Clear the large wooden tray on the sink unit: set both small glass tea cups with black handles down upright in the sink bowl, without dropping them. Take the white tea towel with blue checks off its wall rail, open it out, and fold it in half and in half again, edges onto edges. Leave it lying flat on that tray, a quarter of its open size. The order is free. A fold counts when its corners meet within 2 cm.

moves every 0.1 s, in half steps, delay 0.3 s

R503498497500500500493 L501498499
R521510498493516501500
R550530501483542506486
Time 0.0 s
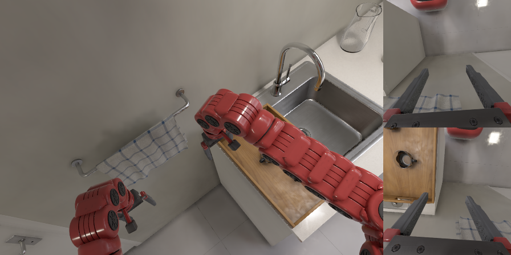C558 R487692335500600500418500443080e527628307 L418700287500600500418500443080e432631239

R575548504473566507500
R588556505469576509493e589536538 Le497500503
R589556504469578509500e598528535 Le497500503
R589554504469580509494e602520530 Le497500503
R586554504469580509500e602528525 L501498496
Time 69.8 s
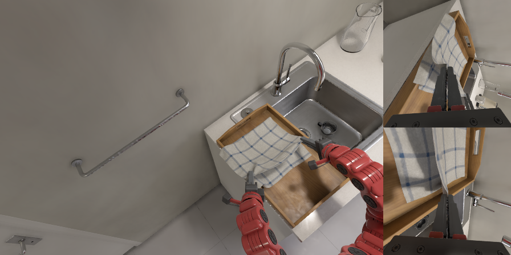C558 R569734359468566568476425561002e610720279 L513727323509562578504421562002e531712238

R511542480491502497500 L511544480492504506500
R507532484493502499500 L508536486
R504518490 L506522489
L501506493499500501500
hold
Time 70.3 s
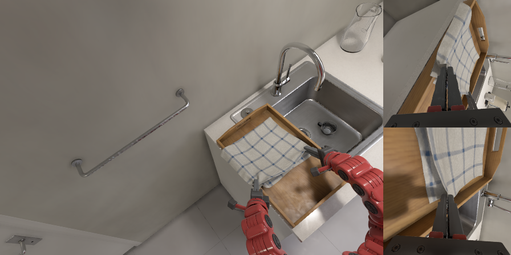C558 R573745354471571564476430567002e611724274 L517737319510567574508426566002e534716233

hold
L499498499
R499496499500500500510 L499496499500500500510
R499492501500500500509 L500494500500500500509
R499492501500500500510 L500492503500500500509
R499492501
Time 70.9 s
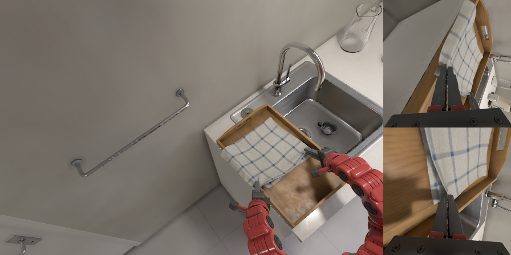C558 R573747353471572563476431568002e611725273 L518739318510568573509426567002e534718232

hold
hold
R500494494 L499494493
R503488489 L499488487e507490493
R506480483e515484490 L498482479e513478490
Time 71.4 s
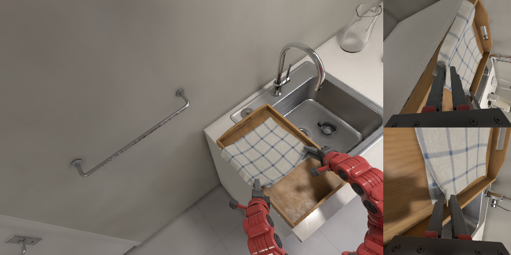C558 R573747354471572563476431568012e611724274 L518738319510568573508426567012e534717233

R510472476e525470483 L497476472e517472489
R513466473e528466480 L496470468e518470487
R514466469e525470483 L497468466e520464486
R510472473500500500500 L497472472e515468487
R506484483 Le510480493
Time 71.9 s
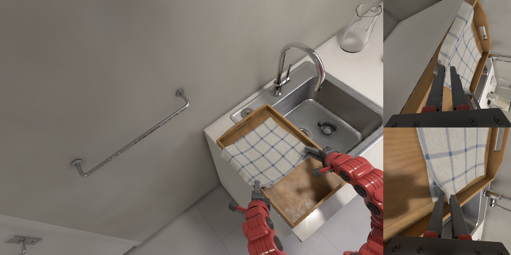C558 R574744352471572563476431568012e613722272 L517736316510568573508426567012e536715232

hold
hold
hold
R500492497 L499492496
R500478497e499484501 L499480496e500480500
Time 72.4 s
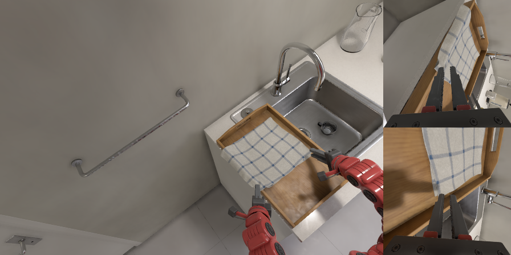C558 R576739347471572563476431568012e617718270 L517732311510568573509426567012e539709229

R500460497e499466501 L500462497e500462500
R500444497e499450501 L500446497e499446501
R500438497e500442503 L500438497e500442503
R500438497e500442503 L499438496e499442501
R500448497e499448499 L500448497e499448499
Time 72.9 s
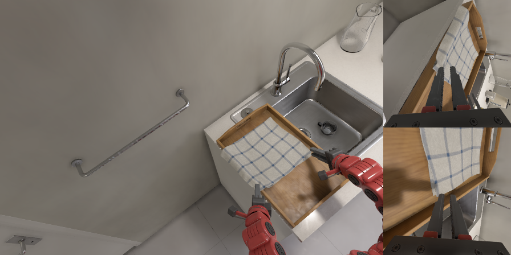C558 R576736347471572563476431568012e617715270 L517729311510568573509426567012e539706229

R500466497e499466499 L500466497
L500484497
hold
hold
L483502514510486510503
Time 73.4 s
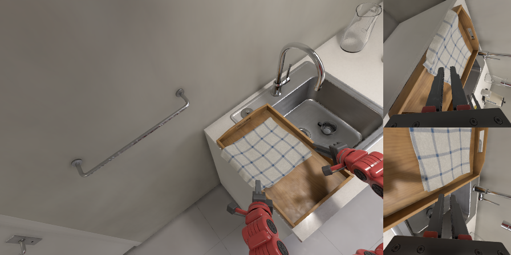C558 R576725347471572563476431568012e617704270 L517717311510568573509426567012e539695229

R490492499503498503503 L465508530519474521504
R449478514519488518500 L456512538528468528500e514572469
R403460530537478537504 L455508537534468531507
R372444536551474548500 L458506534538472529500
R364430532560476553500 L461500531541478529509
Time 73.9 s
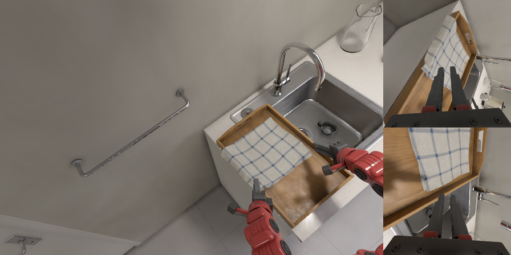C558 R575725348471572563476431568012e617703270 L515718314502565576508424565012e540697228

R369422519564484555500e433600465 L462498527544484529500
R376418506567494555505e423596458 L468496524545490528500
R384418489567506552500 L470498521545494528500
R392416470568514548500 L473494521547500527505
R401420447564520538500 L478500520543506525500
